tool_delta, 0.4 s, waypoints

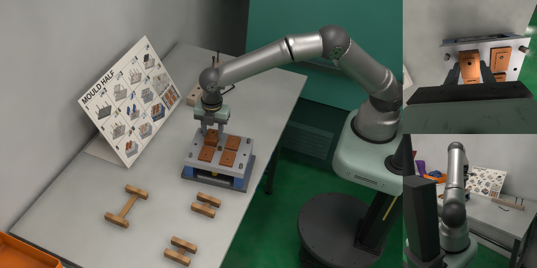R 35 1004 978, 3 100 -4, 96 -4 -29, 44. Base. Camera 1991, 0 72 70, 100 0 0

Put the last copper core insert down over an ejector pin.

R501499503501501500490 B500501500
